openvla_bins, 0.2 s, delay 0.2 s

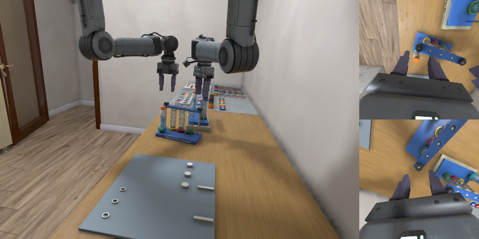R 102 -123 1023, -6 95 32, -49 -30 82, 47. L -61 -152 1081, -6 95 31, 97 13 -20, 47. Base. Camera 428, 6 -95 -31

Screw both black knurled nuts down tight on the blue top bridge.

done
